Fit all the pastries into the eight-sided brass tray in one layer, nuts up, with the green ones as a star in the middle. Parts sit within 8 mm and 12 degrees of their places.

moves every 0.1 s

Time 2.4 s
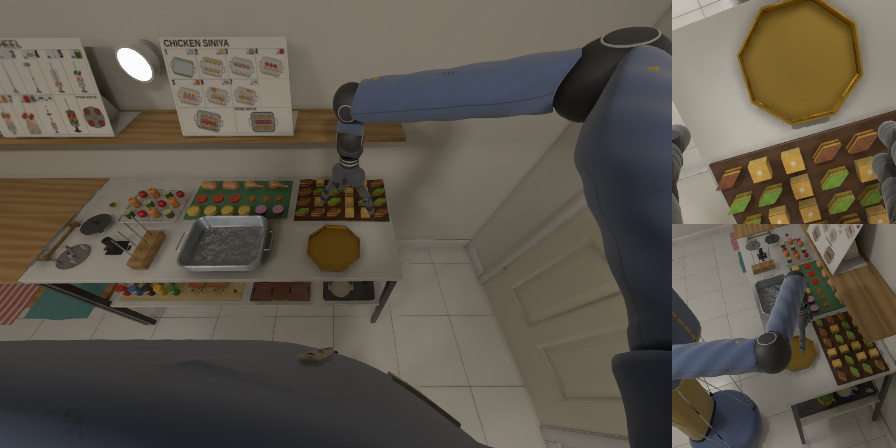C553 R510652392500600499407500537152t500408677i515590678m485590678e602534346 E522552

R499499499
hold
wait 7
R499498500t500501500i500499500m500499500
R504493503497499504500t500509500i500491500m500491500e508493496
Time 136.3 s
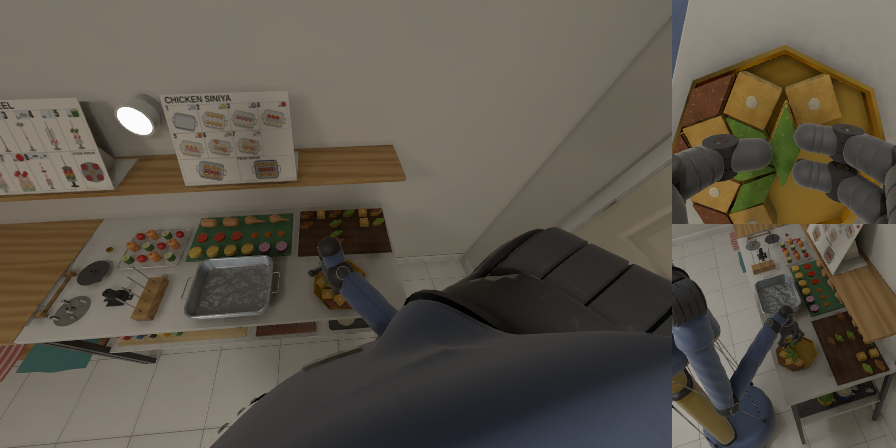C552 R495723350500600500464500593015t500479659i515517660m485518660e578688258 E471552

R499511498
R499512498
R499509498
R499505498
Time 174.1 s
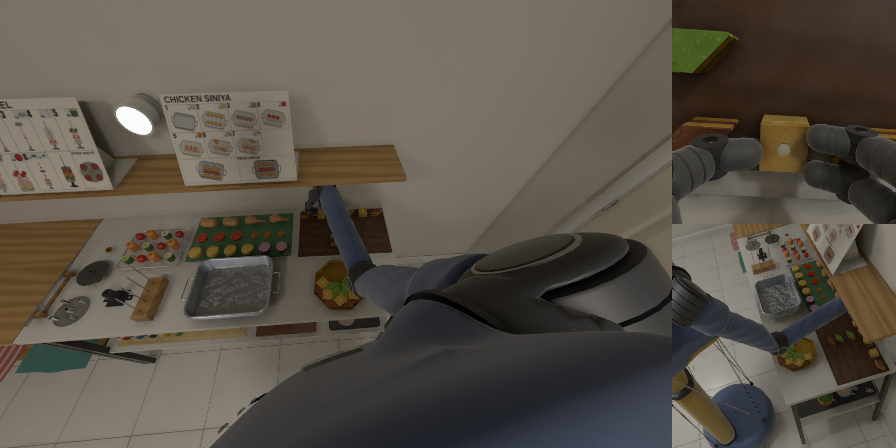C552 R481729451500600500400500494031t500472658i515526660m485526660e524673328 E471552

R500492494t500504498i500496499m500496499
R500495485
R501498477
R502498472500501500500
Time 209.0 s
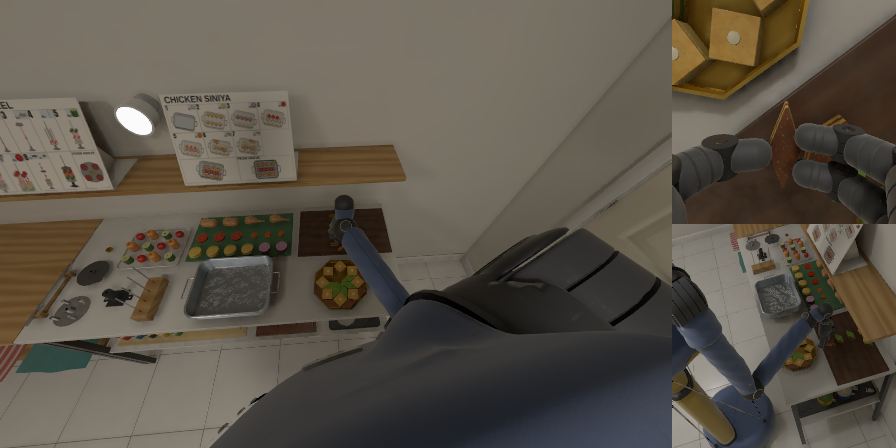C552 R507720395500600501420500560016t500479658i515517659m485518660e566689287 E471552

R479499474499495500500e503501492
R480499474499494500500
R480499474499495500500
R480499473500495500500
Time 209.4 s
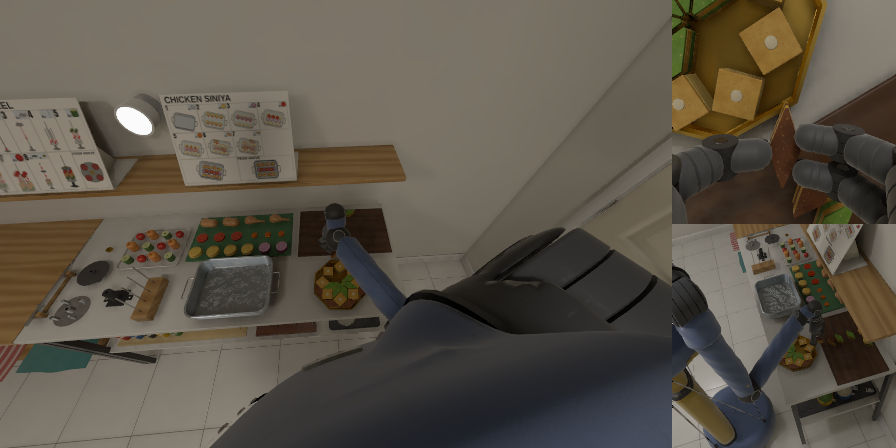C552 R500720386500600500416500555016t500479658i515517659m485518660e568689284 E471552

R480498474500494501500
R480498474500494501500
R479499473500495500500
R480499474500495500500
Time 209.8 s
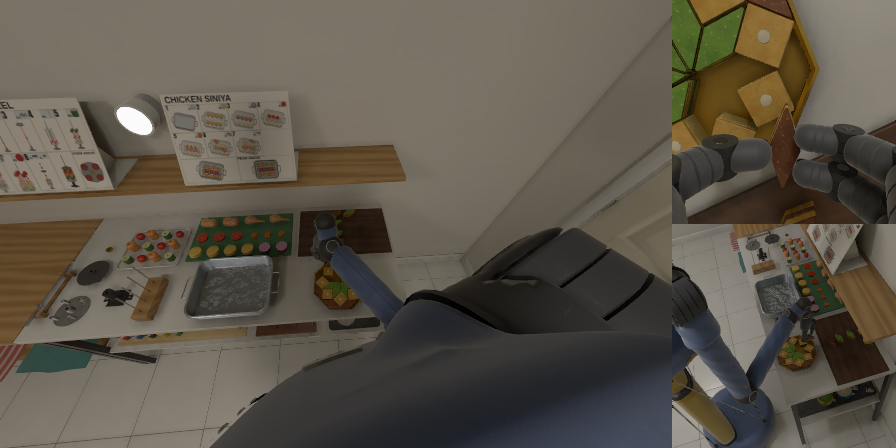C552 R490720374500600501412500547016t500479658i515517659m485518660e570689280 E471552

R480499474499495501500e499501494
R482498477499494501500e498501495
R486498482500494500500e497501495
R491499488500496500500e496501495
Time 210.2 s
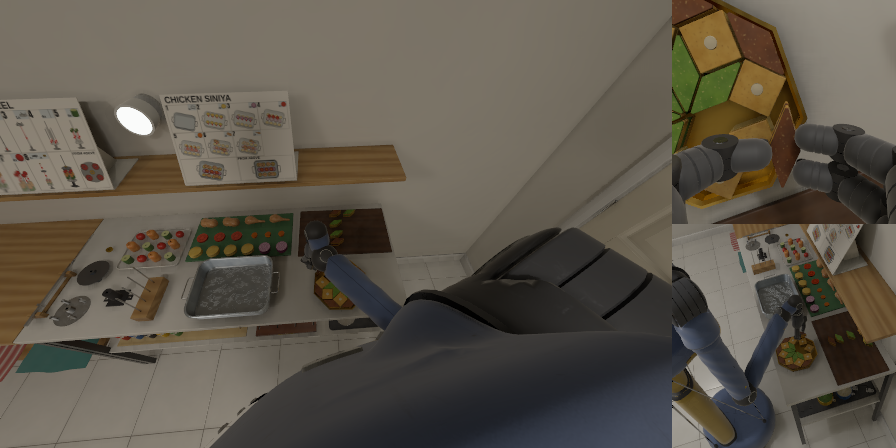C552 R483720365500600501408500540016t500479658i515517659m485518660e571689279 E471552

R495499494e496501497
Re497501498
hold
hold
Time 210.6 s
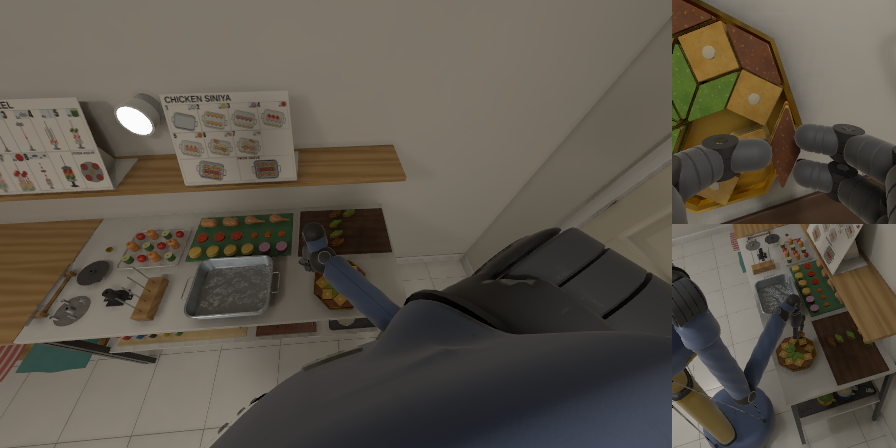C552 R482720363500600500408500538016t500479658i515517659m485518660e570689278 E471552

hold
hold
R500499498
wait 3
R500503498
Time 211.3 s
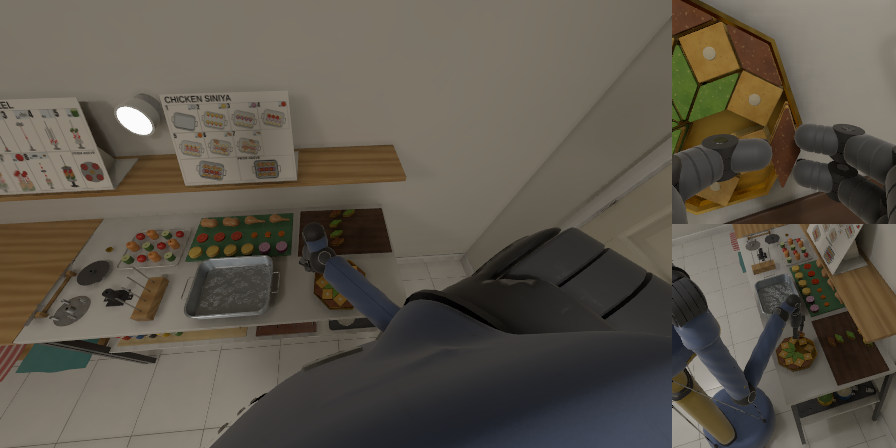C552 R482720363500600500408500538016t500479658i515517659m485518660e570689278 E471552

R500507498500501500500
R500509498
R499510498
R499511498
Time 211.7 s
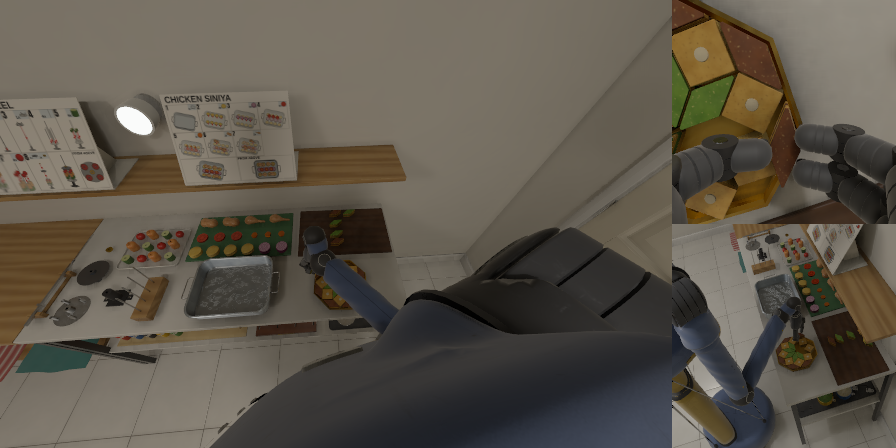C552 R482725363500600500408500539016t500479658i515517659m485518660e570690276 E471552

R499511498
R500508499
R500505499
hold
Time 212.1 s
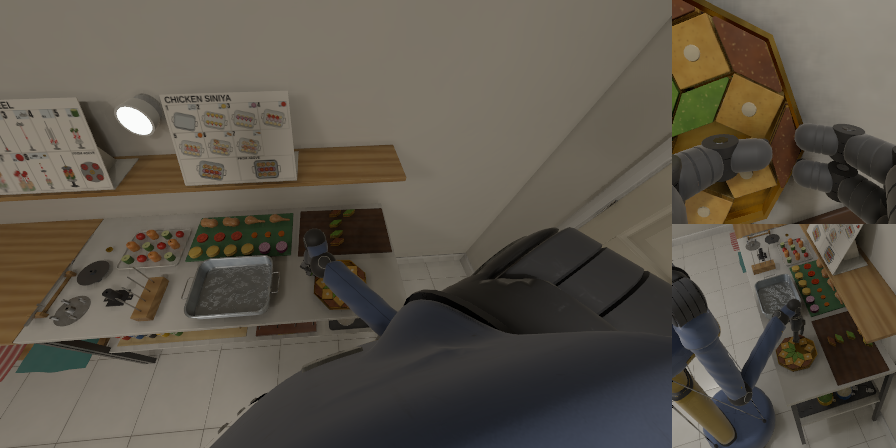C552 R482728363500600500408500539016t500479658i515517660m485518660e569690274 E471552

hold
R499498499
hold
hold
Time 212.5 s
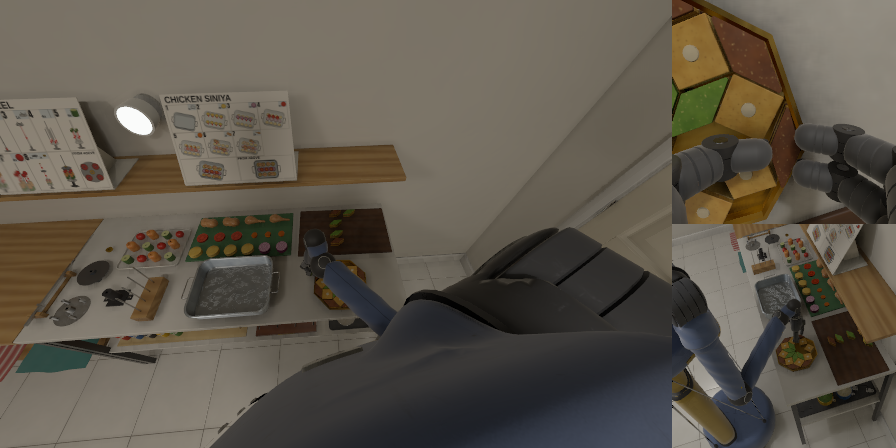C552 R482728363500600500408500539016t500479658i515517660m485518660e569690274 E471552

hold
Rt500502499i500498499m500498499
R499498499t500500501i500499500m500499500
R499497499t500498500i500502500m500502500
R500496499t500497500i500503500m500503500
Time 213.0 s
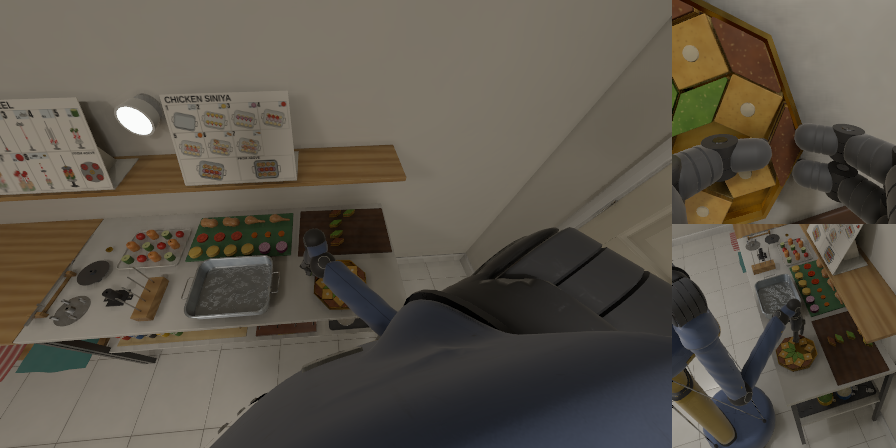C552 R482728363500600500408500539016t500479659i515517660m485518660e569690274 E471552

R500494499t500496499i500505500m500505500
R500492500500501500500t500495500i500507500m500507500
R503490509500505500500i500506500
R507490519500508500500
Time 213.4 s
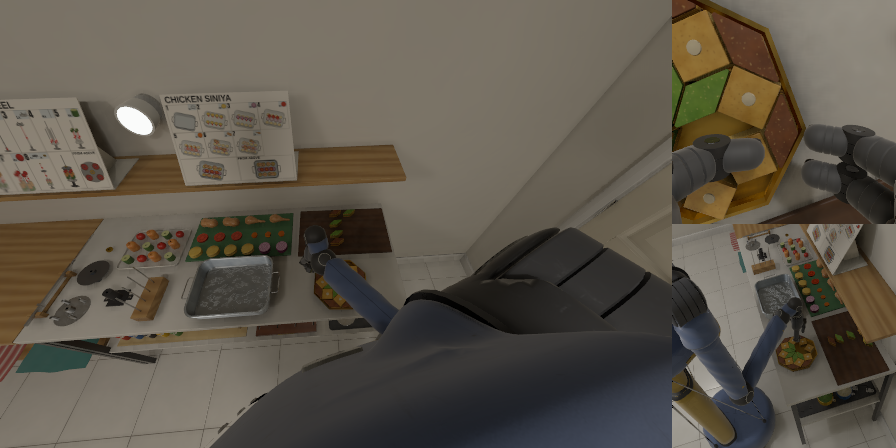C552 R483725366500600500410500543029t500474658i515525660m485525660e569690276 E471552

R509493526500510500500
R510496529500511500500
R510498531500511500500e493498519
R511499531500511499500e494498520
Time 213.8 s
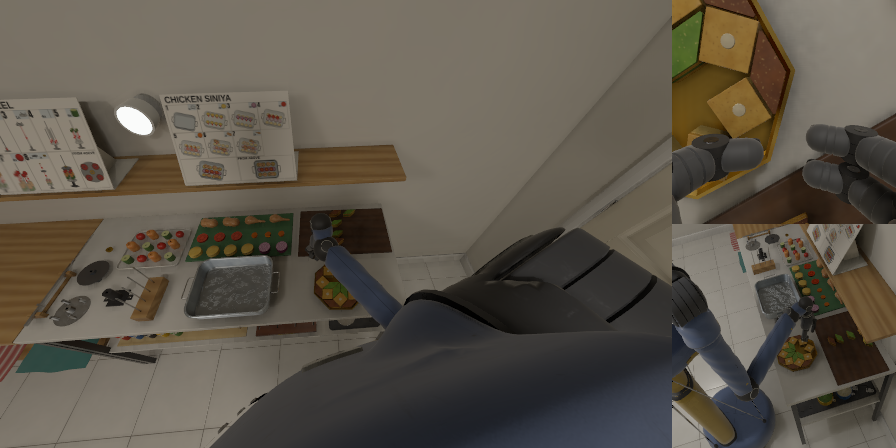C552 R487724379499600500418500557030t500473658i515526660m485526660e566690282 E471552

R510498531501511499500e493498519
R510498530501511500500e492498518
R510498530501510500500
R511498530500510500500
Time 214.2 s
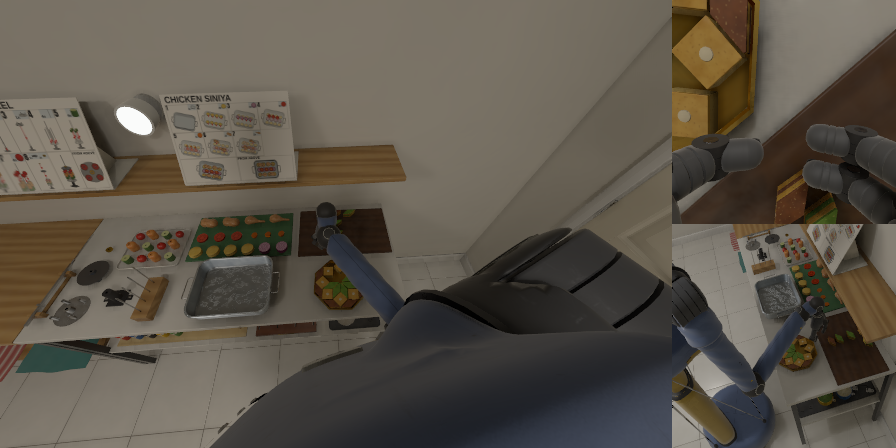C552 R492724392500600500428500569030t500473658i515526660m485526660e562689290 E471552

R510498530500511500500
R510499530501511499500
R510502530501511499500
R511505531501511500500
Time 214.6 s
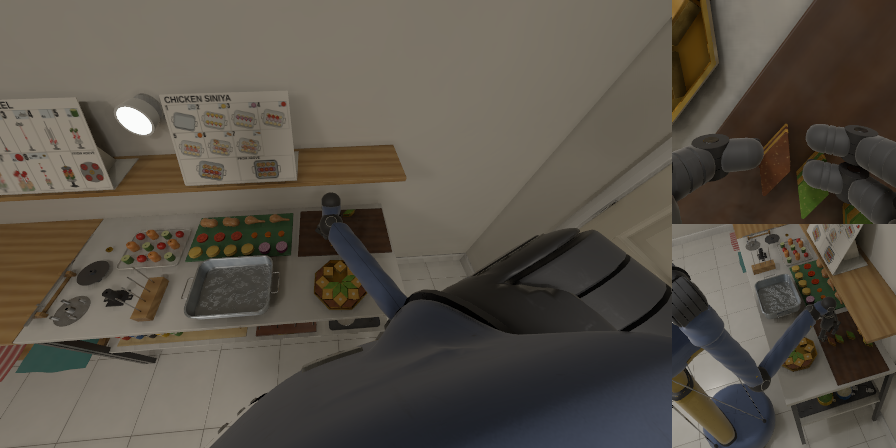C552 R496725405500600499440500580030t500473658i515526660m485526660e559687298 E471552

R511504531501511500500
R510502529501510499500
R508500522501510499500
R505499514501510500500
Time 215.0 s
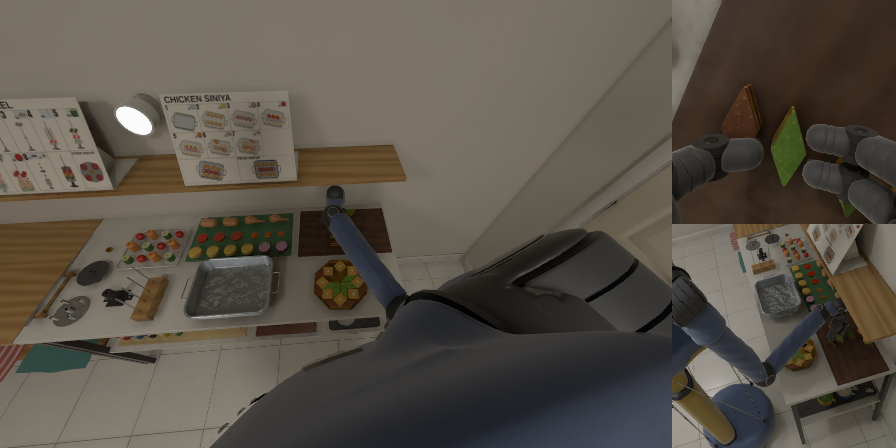C552 R500727416500600499453501588030t500473658i515526660m485526660e555685305 E471552

R502498506501506500500
hold
hold
R501503498
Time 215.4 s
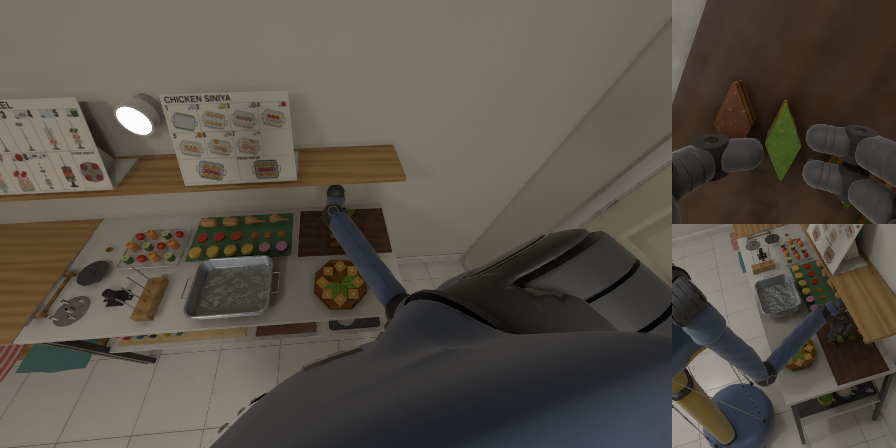C552 R501726418500600500456500590030t500473658i515526660m485526660e554685306 E471552

R501507498
R500505498
hold
hold
Rt500506500i500496500m500496500
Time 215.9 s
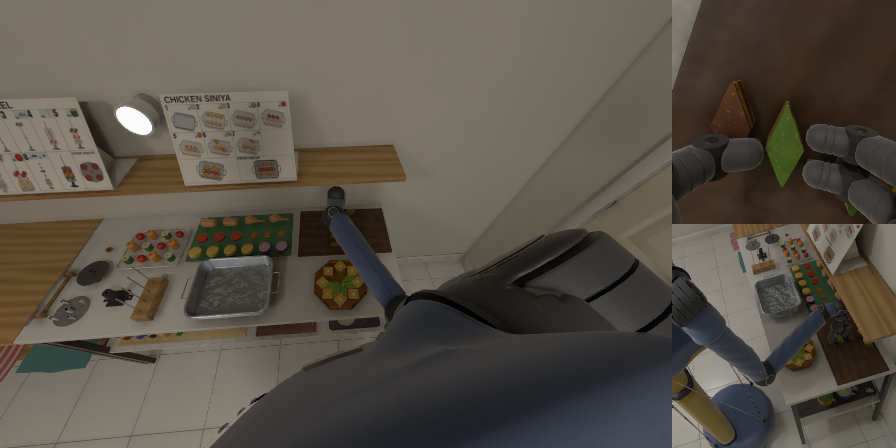C552 R501729417500600500456500590030t500473658i515526660m485526660e554685305 E471552

R500499499500501500500m500495500
Ri500496500m500495500
Rt500503500i500495500m500495500
Rt500498500m500499500
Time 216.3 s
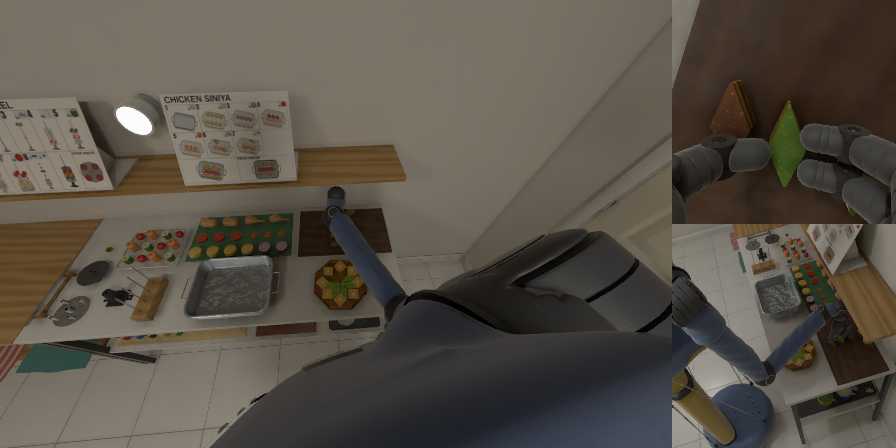C552 R501729417500600500457500590021t500478658i515521660m485522660e554685305 E471552

Ri500501500
Rt500500499i500500499m500499499
Rt500504499i500498499m500496499
Rt500505499i500496499m500496499
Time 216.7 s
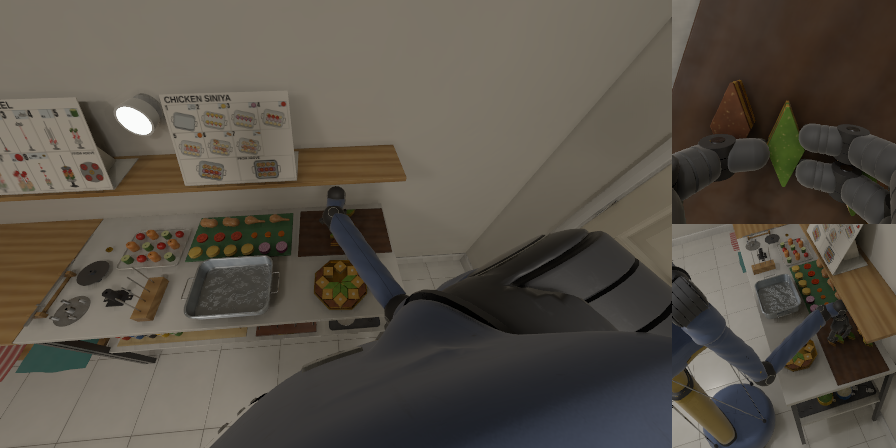C552 R501729417500600500457500590020t500478658i515520659m485520660e554685305 E471552

Rt500500501i500496501m500500501
Rt500501499i500499500m500499499
Rt500503499i500499499m500498499
Rt500504498i500499498m500497498
Ri500499499m500498499
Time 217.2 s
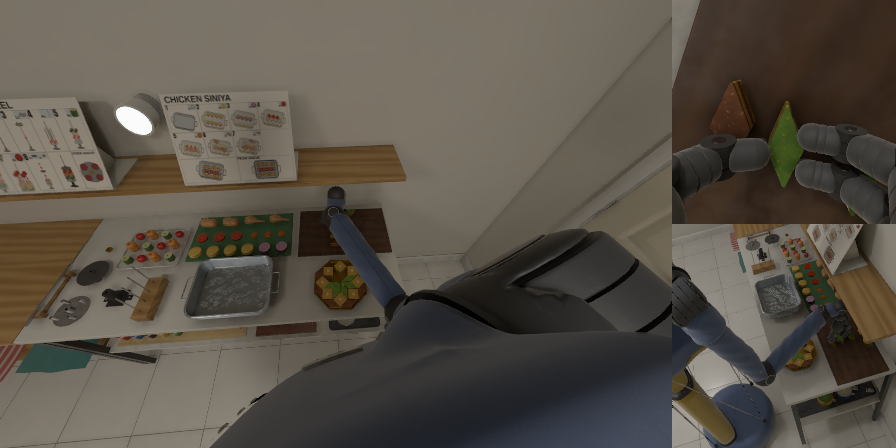C552 R501729417500600500457500590019t500478658i515519660m485520660e554685305 E471552

Ri500498499m500497499
hold
hold
hold
R499497499m500497499
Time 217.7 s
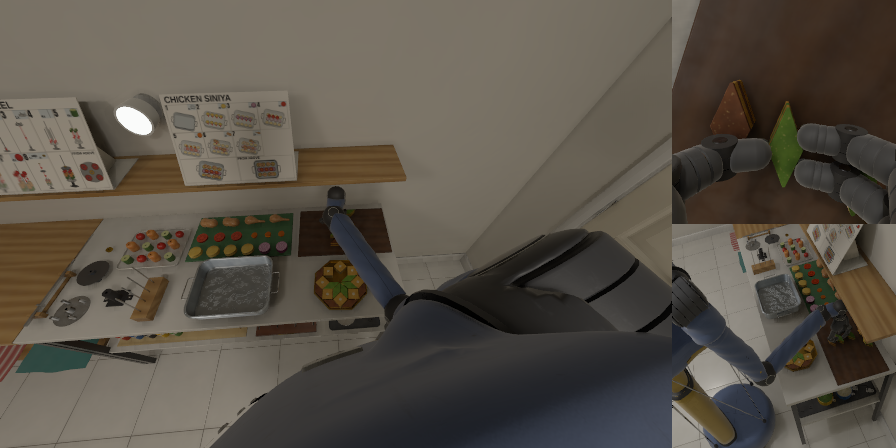C552 R501729417500600500457500590018t500479658i515519659m485520660e554685305 E471552

R499494499t500503499i500497499
R499492498t500504499
R495494496500503500500m500497499
R489497494500507500500t500504498m500496499
